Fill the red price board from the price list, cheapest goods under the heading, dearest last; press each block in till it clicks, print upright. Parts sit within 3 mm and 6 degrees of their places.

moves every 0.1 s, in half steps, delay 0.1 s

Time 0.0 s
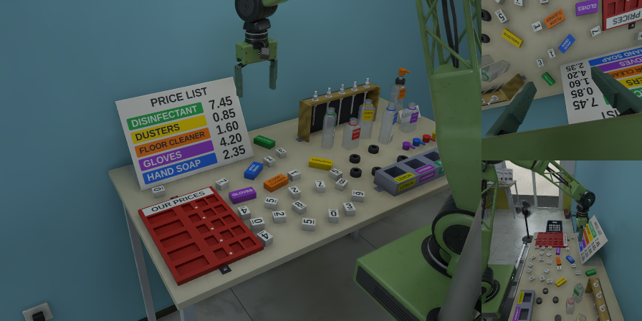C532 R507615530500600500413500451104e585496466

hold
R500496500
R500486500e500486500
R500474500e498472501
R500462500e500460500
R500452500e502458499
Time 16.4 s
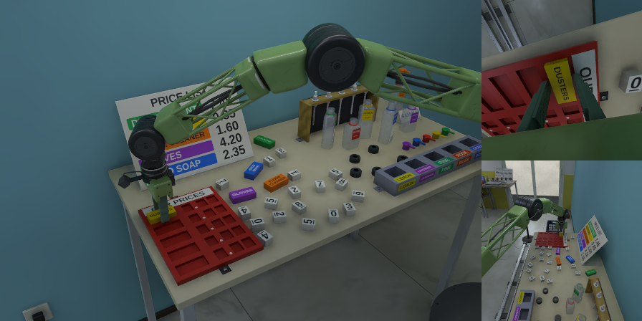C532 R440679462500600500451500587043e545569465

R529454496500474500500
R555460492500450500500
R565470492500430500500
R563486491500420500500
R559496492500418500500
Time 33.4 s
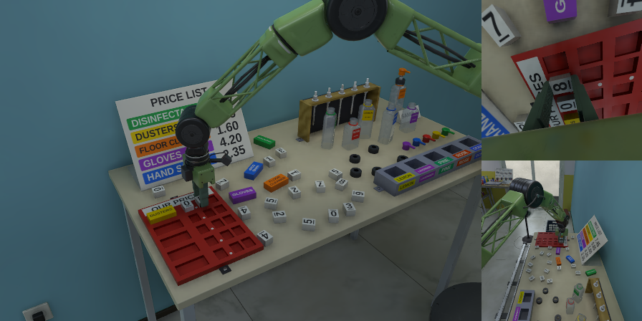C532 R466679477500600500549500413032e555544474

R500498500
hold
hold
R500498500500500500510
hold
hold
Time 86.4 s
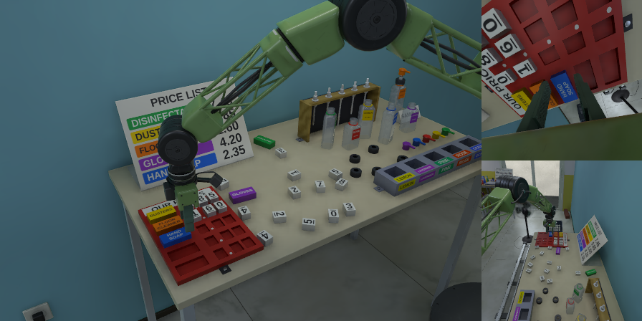C532 R463669443499600500527500404043e558541453

R591496530499584498500
R591498528499584498500
R591500528501584497500
R591500528501584497500
R591500530500584500500
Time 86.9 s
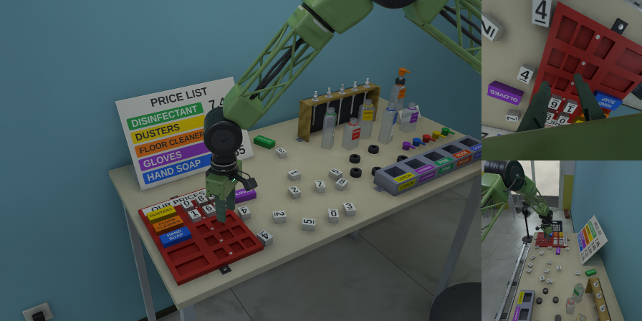C532 R487669451500600500452500412043e568523457

R593500529500586500500
R594502531501588497500
R589508529501578497500
R580516525500560500500
R558520517500538500500
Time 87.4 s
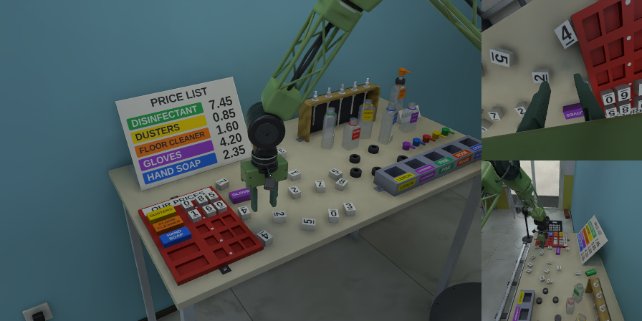C532 R511670459500600500405500470043e577511462

R534524510499518498500
R513520504
hold
hold
R500500500
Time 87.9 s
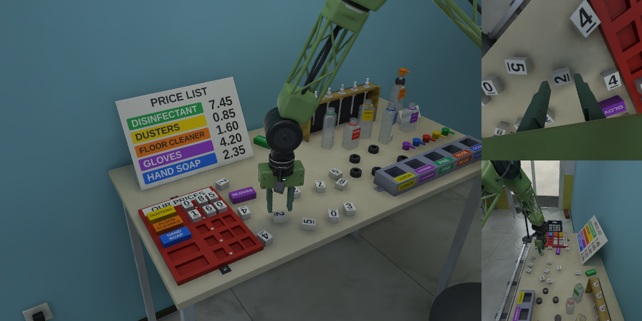C532 R520674461500600499401500488043e578511463

hold
R500512500
R500528500
R498534501
R500526500
R500516500
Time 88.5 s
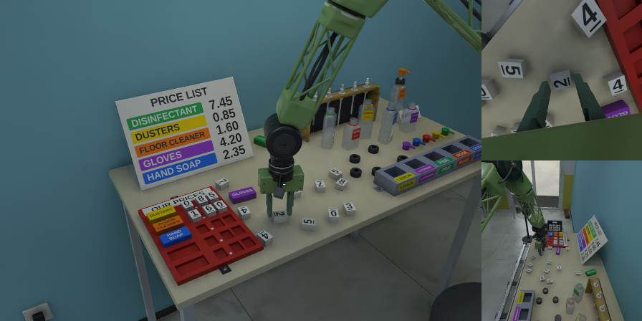C532 R520679461500600500401500488043e575514463

R500508500
hold
hold
R500500500500500500460
R500500500500500500460
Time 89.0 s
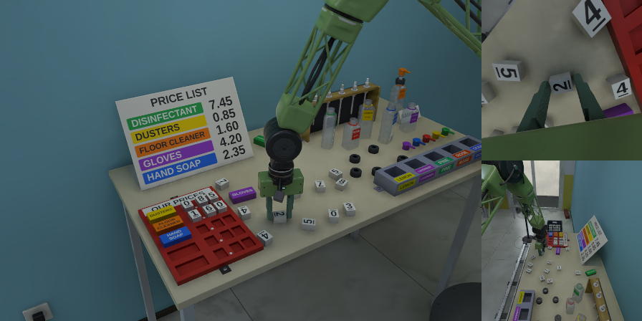C532 R520681461500600500401500488043e574515463

R500500500500500500461
hold
hold
hold
R500482500
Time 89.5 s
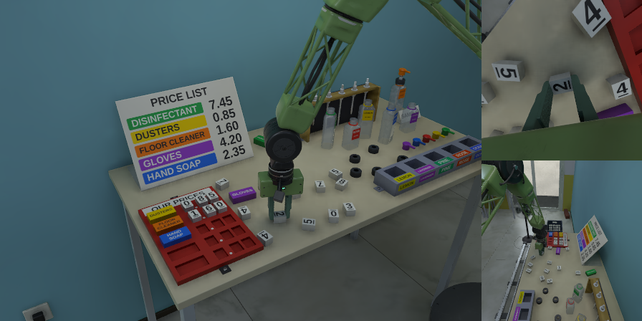C532 R520681461500600500401500488032e574515463

R497464499500498500500
R479448495500482500500
R457446490500462500500
R442458487500440500500
R436478485500424500500
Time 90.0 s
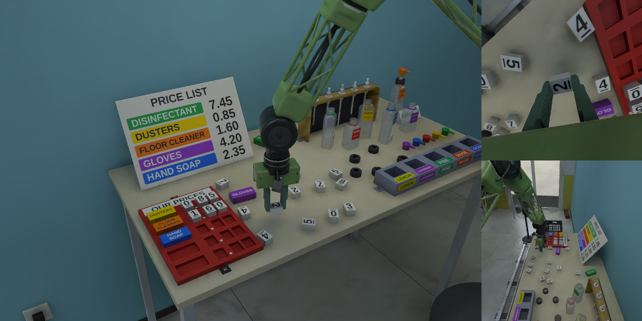C532 R516671460500600500403500474032e578510463

R431496483500418500500
R428500483501416502500
R431498483501416502500
R431500483500416500500
R429500484498418501500
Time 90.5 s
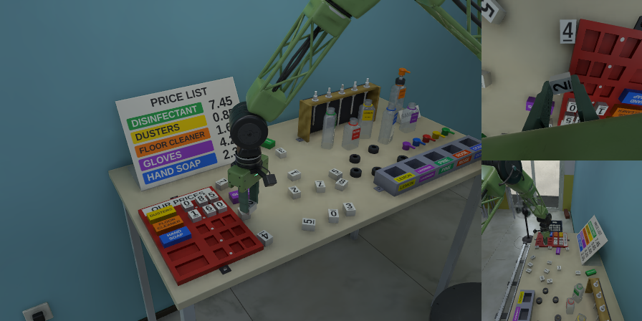C532 R498668456500600500446500416032e572517460

R429502484498418501500
R431502483500416500500
R430504482501414502500
R431510483499420503500
R439518486498442501500
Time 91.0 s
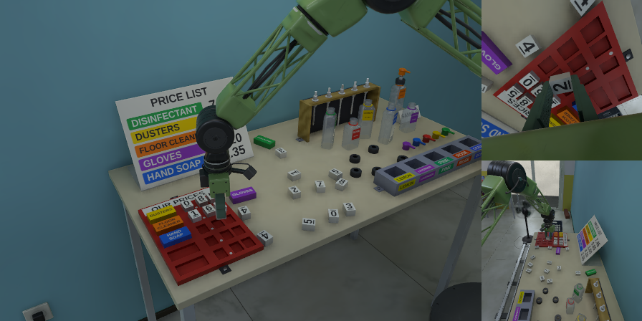C532 R479669451500600500520500402032e565528458

R450526490500464500500
R474528493
R492524497501496502500
R500512500
hold
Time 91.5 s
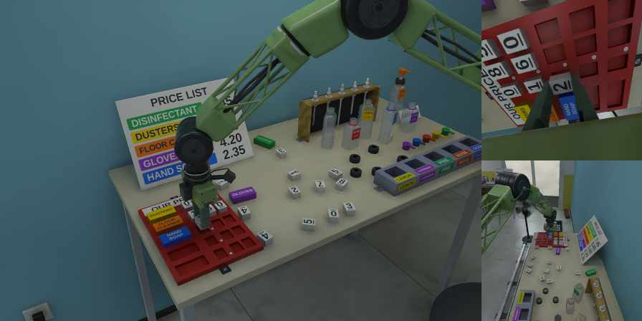C532 R469674449500600500549500413032e558539456

hold
hold
R500506500
R500514500
R500518500
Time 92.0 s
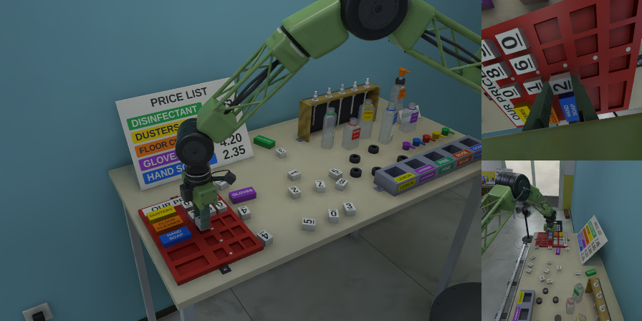C532 R469675449500600500549500413032e558539456

R500520500
R500522500
R500526500
R500526500
R500532500
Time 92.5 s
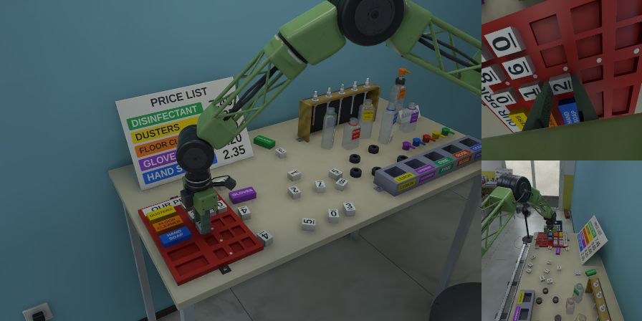C532 R469679449500600500549500413032e557542456

hold
R500528500
R500514500
R500500500
R500496500
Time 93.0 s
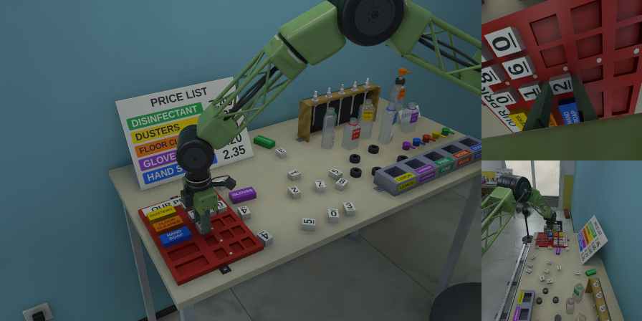C532 R469679449500600500549500413032e557542456

hold
hold
R500496500500500500510
hold
hold
hold
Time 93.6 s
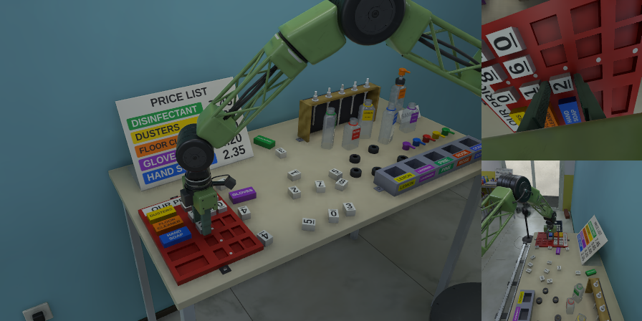C532 R469678449500600500549500413043e557541456

hold
hold
R500484500
R505466502
R532454506500502500500
R564456512500504500500
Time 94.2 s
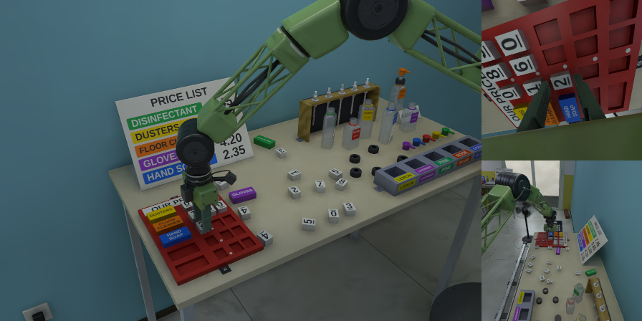C532 R470674450500600500549500413043e558539456

R591468516500508500500
R605484521500512500500
R607498522500514500500
R610498523499516498500
R609500521499516498500
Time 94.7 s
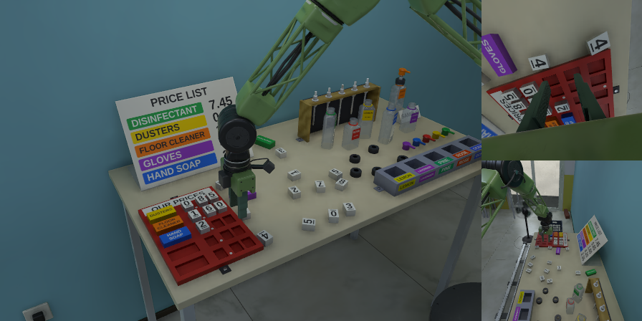C532 R495669454499600500540500408043e570520459

R609500521499514498500
R609500521502514499500
R609500521502514499500
R609500521499514498500
R607500522499516498500
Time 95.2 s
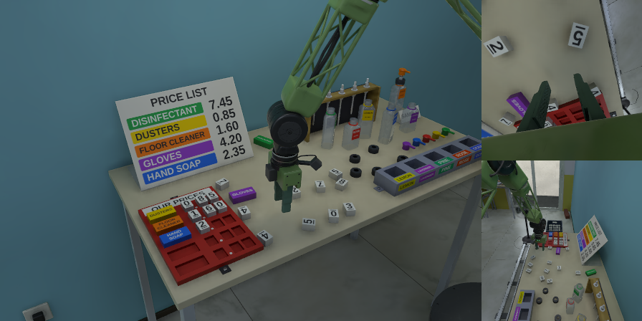C532 R524669460499600500527500404043e581506462

R607500522499516498500
R609500521501514497500
R610500523501514497500
R607502520500514500500
R597510518500512500500
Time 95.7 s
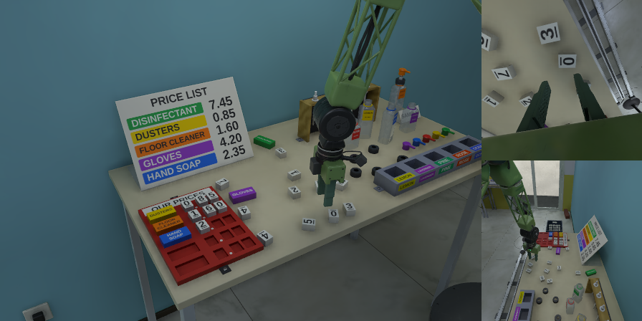C532 R553669465500600500514500401043e590497466

R584518516
R555524510501504497500
R530524507
R510516502
R503506501
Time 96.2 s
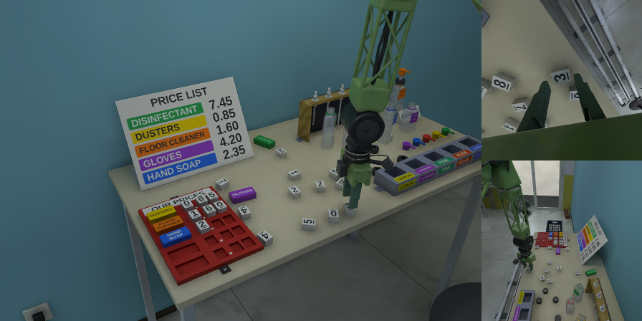C532 R569674468500600500509500400043e591497468

R500500500
hold
R500502500
R500516500
R500532500
R500534500
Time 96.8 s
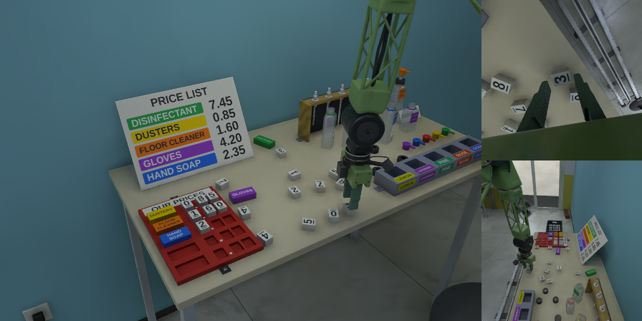C532 R569675468500600500509500400043e589498468

R500524500
R500510500
R500504500
hold
hold
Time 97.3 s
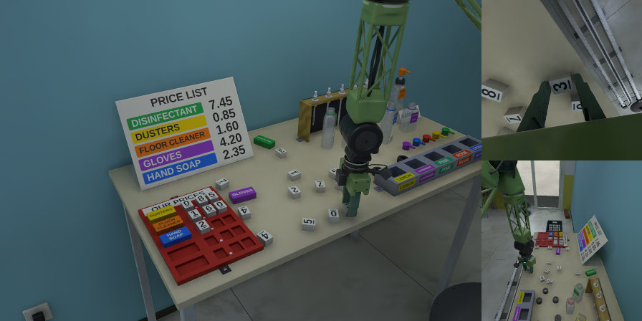C532 R569681468500600500509500400043e584503468

R500500500500500500460
R500500500500500500460
R500500500500500500460
hold
hold
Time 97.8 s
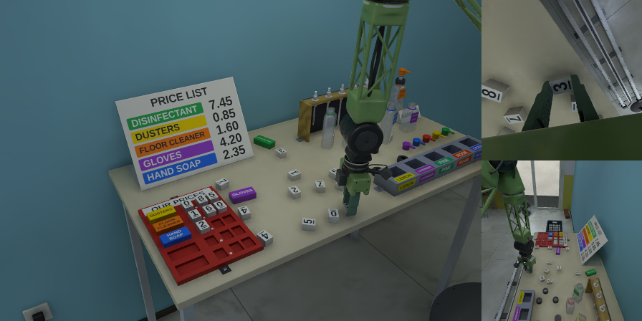C532 R569681468500600500509500400033e584503468

hold
hold
hold
R500484500
R496464500
R478446496498498501500
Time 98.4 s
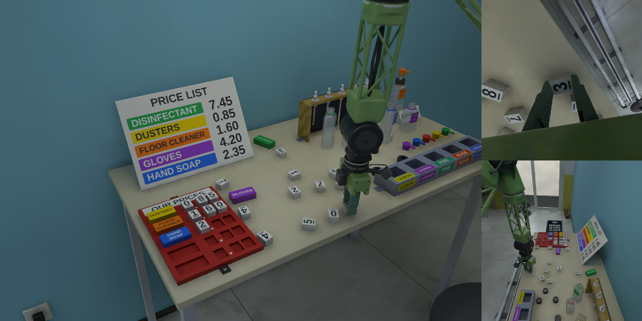C532 R569680468501600500509500400032e585502468

R453442492500496500500
R425458489500492500500
R403480486500488500500
R392496486500484500500
R393498483501484502500
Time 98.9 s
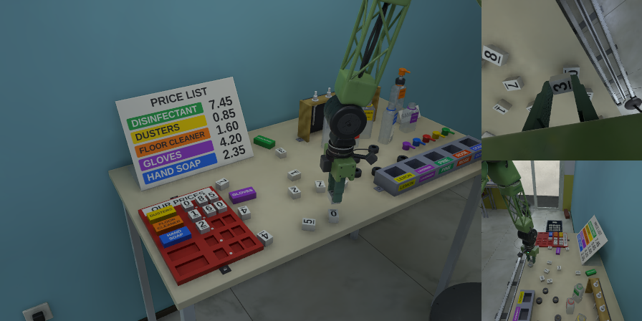C532 R555668466501600500514500401032e592496467

R393498483501484502500
R393502483498484501500
R391502484498484501500
R391500484501484502500
R391500484501484502500
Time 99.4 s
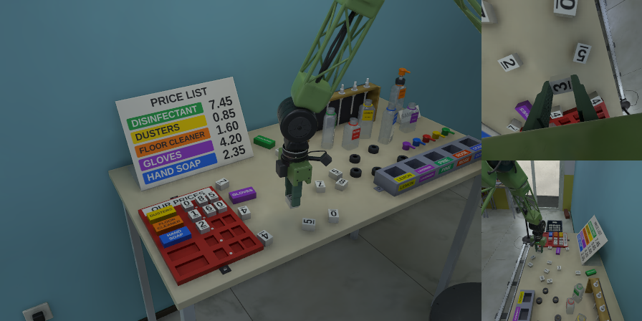C532 R526668462501600500529499404032e583505464

R393502483501484502500
R393502483498484501500
R393502483498484501500
R395504484499484503500
R402508485501486502500
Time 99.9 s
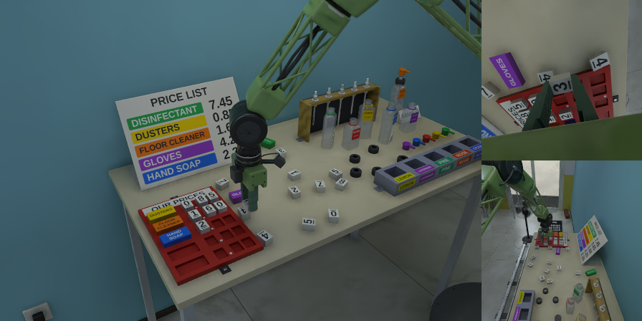C532 R497668457501600500543499410032e572518461

R419518487501492502500
R442526491
R469526496
R490524498
R500516500
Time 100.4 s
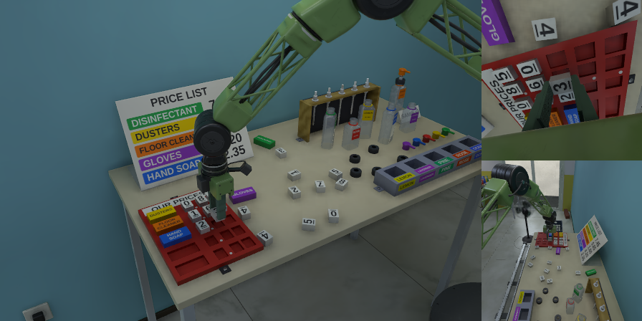C532 R478673455500600500549500413032e563531460

hold
hold
hold
R500506500
R500514500
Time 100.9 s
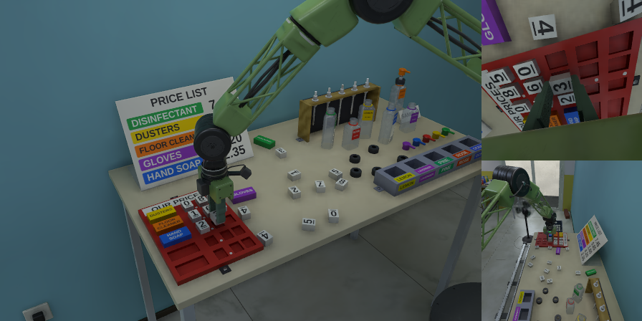C532 R478675455500600500549500413032e562532459

R500520500
R500520500
R500522500
R500524500
R500526500
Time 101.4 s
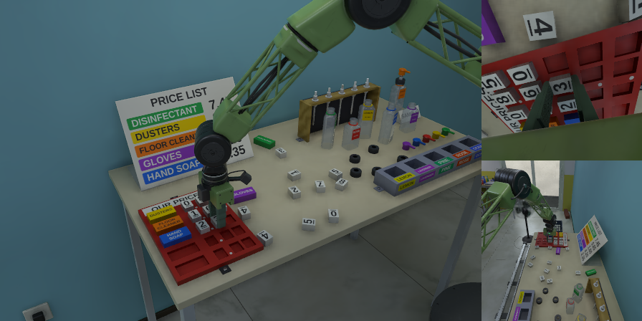C532 R479679455500600500549500413032e561535459

R500532500
hold
R500528500
R500514500
R500500500
R500498500
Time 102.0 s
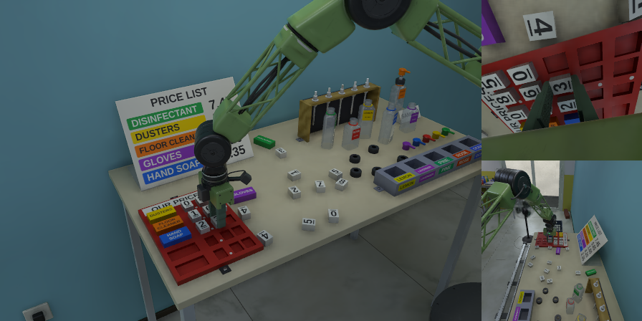C532 R479679455500600500549500413032e561535459

hold
hold
R500496500500498500510
hold
hold
hold
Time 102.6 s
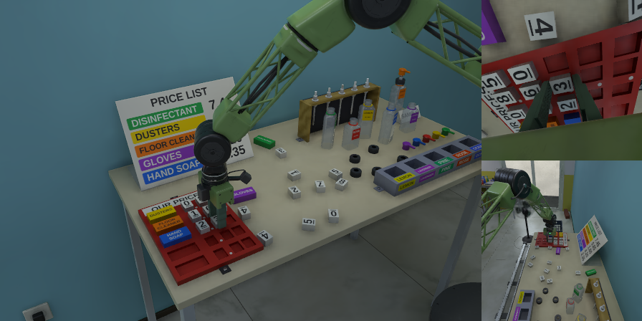C532 R479679455500600500549500413043e561534459

hold
hold
R500486500
R504470500
R527456500500492500500
R555456499500482500500
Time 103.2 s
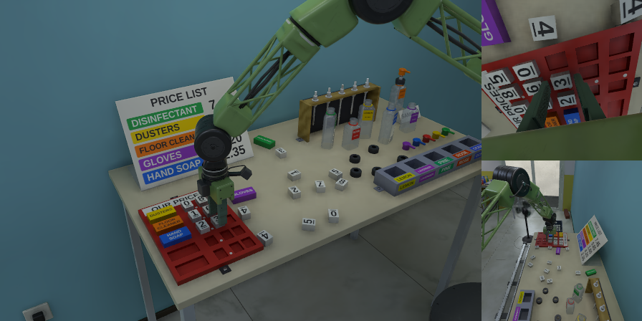C532 R479674455500600500550500413043e562532459

R581468497500468500500
R597484496500458500500
R602496498499454498500
R605498498499454498500
R605500498500454500500
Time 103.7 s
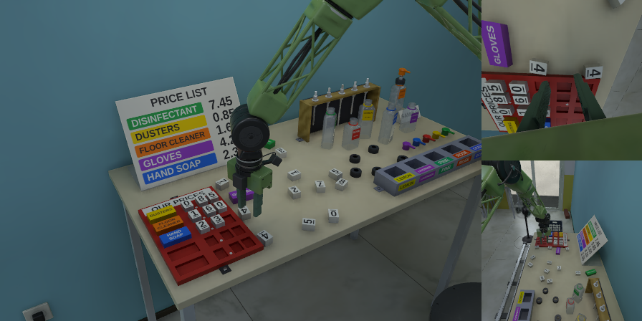C532 R503669454500600500576500435043e573516459

R604500497500454500500
R604500497501454497500
R602504498501454497500
R591512498499462498500
R575518498500472500500
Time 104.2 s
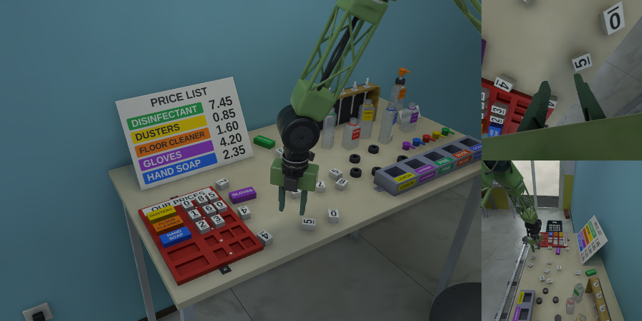C532 R530669453500600500596500472043e583505458

R548524498500484500500
R526524498
R510516502
hold
hold
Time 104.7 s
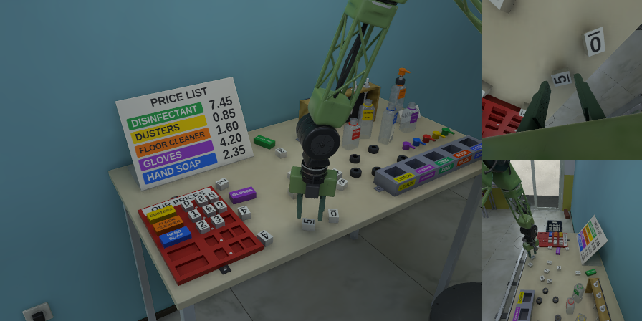C532 R539674453499600500598500481043e584504457

hold
hold
hold
R499518498
R499532498
R500534500
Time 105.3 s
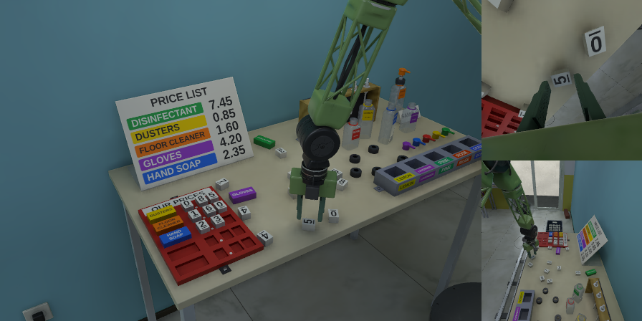C532 R539676453499600500598500481043e583505457

R501524502
R500512500
hold
R500500500
hold
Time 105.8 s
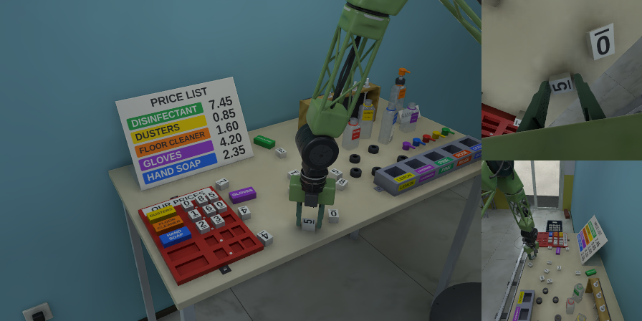C532 R539681453500600500598500481043e579509456

hold
hold
R500500500502500499460
R500500500502500499460
R500500500500500500460
R500500500498500501466
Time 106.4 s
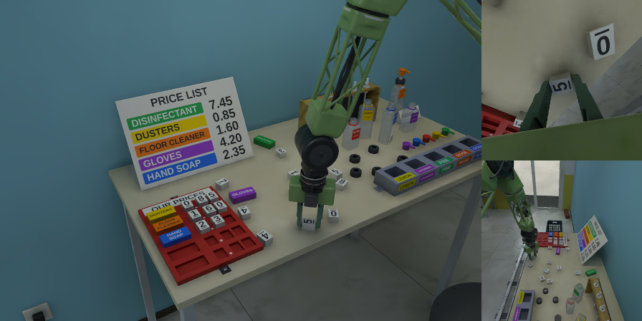C532 R539681453500600500598500481034e579509456

hold
hold
hold
hold
R500484500
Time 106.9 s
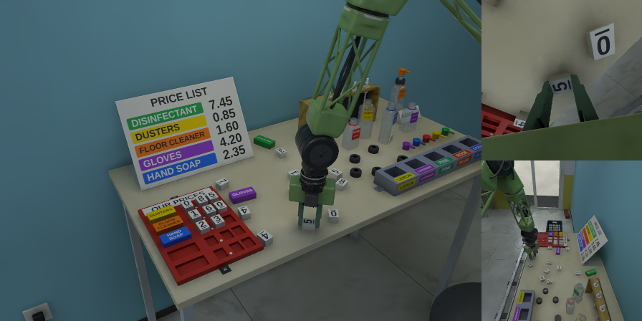C532 R539681453500600500598500481032e579509456

R496466500
R481448503500506500500
R460442505502516499500
R432456508502532499500
R408476509500544500500
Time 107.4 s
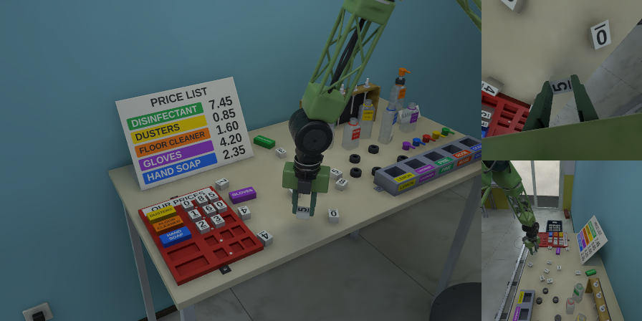C532 R533670454500600500596500473032e584503457

R396496512500552500500
R394500511500554500500
R395500511498554501500
R396502512499552503500
R401504512501550502500
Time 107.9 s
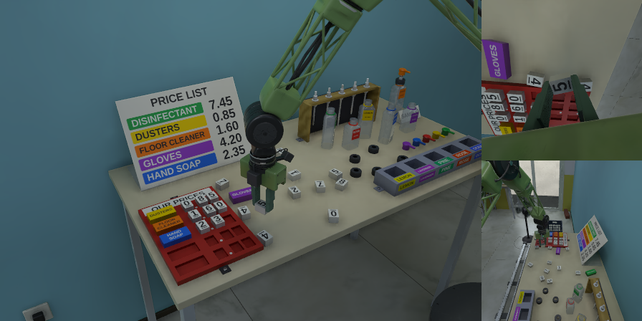C532 R506668457501600500573499432032e577512460

R406510510501546502500
R423520508501532502500
R446526505501518502500
R472526503
R492524502
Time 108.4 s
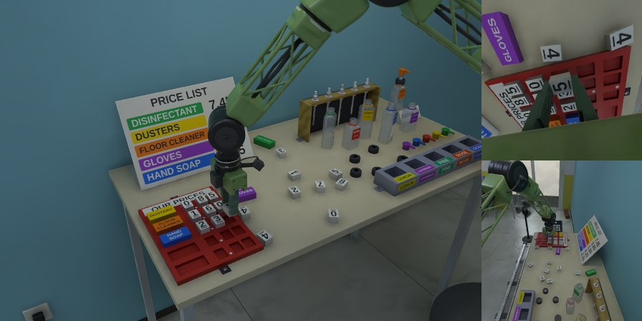C532 R486672459500600500549500413032e567525462

R500514500
hold
hold
hold
R500506500
R500514500
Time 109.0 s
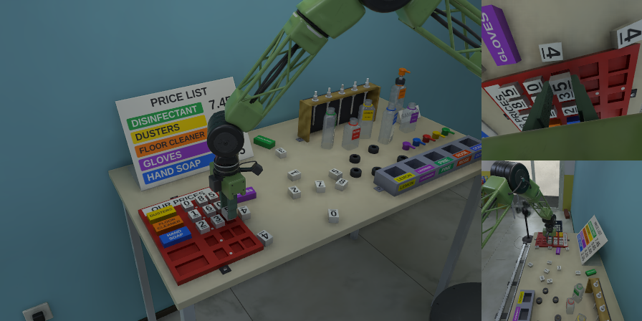C532 R486675459500600500549500413032e565527462

R500520500
R500520500
R500522500
R500524500
R500522500
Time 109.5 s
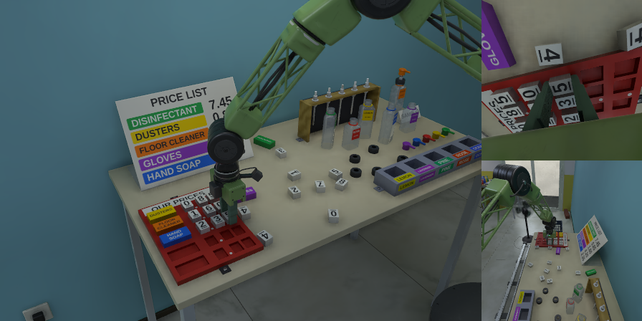C532 R486680459500600500549500413032e563530462

R500522500
hold
R500518500
R500504500
R500492500
R500488500
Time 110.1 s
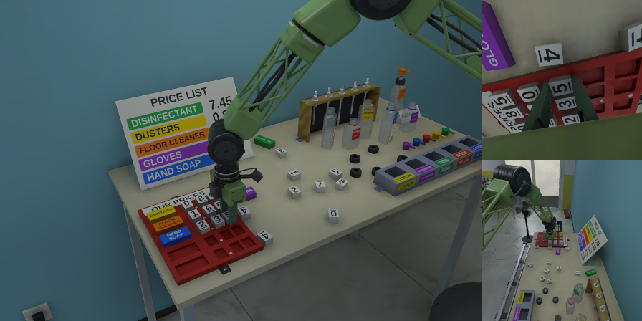C532 R486680459500600500549500413032e563531462

hold
hold
R500488500500500500510
hold
hold
hold
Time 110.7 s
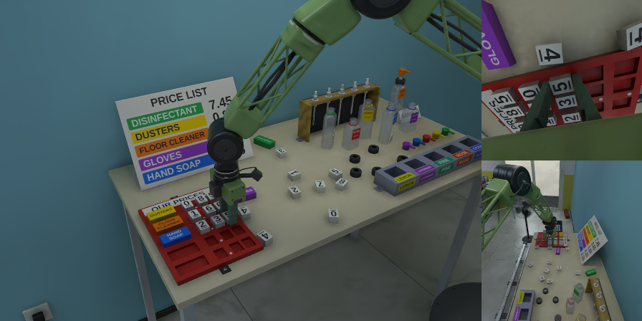C532 R486679459500600500549500413042e563530462

hold
hold
R500484500
R500468504
R510454529500504500500
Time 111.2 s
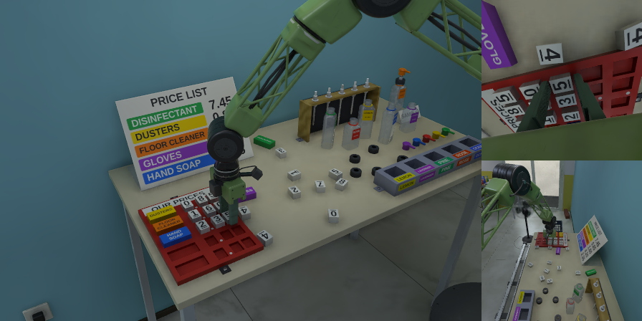C532 R486678459500600500549500413043e564529462

R520456557500508500500
R528470582500510500500
R532488594500510500500
R530510590499510498500
R526518577500510500500
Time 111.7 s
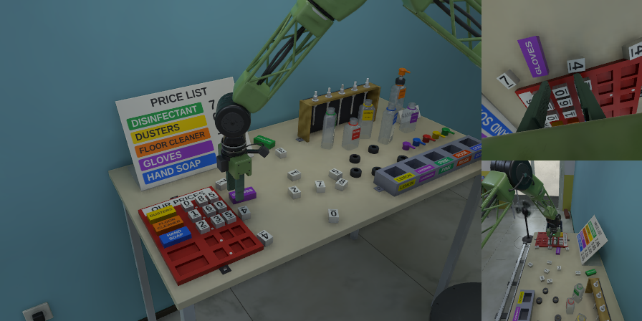C532 R491669475500600500544500410043e570521472

R516524548500506500500
R508524525
R502516508
hold
hold
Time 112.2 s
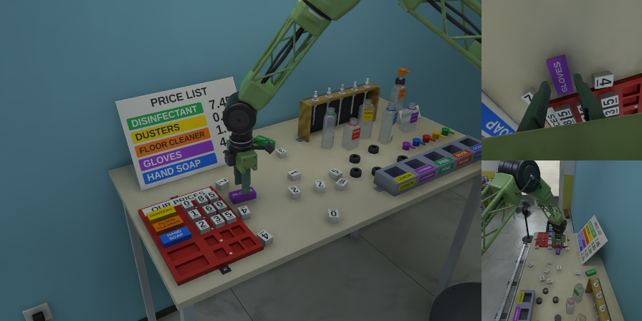C532 R495674486500600500539500408043e569522480

hold
R500516500
R500532500
R500536500
R500524500
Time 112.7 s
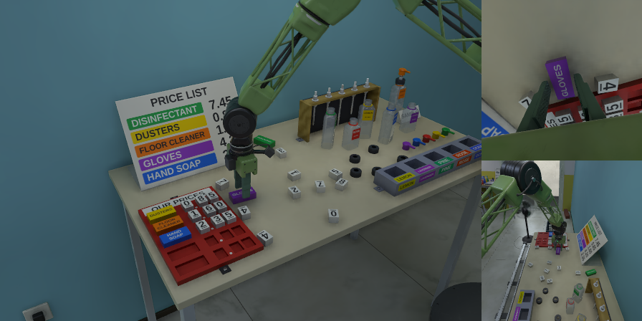C532 R495679486500600500539500408043e567524480

R500510500
hold
hold
hold
R500500500500500500460
R500500500500500500460
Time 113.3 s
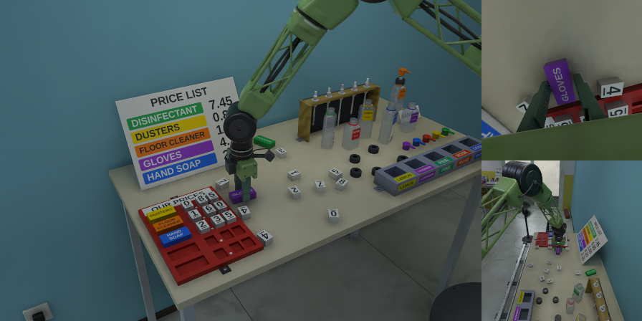C532 R495681486500600500539500408043e566526480

R500500500500500500460
hold
hold
hold
hold
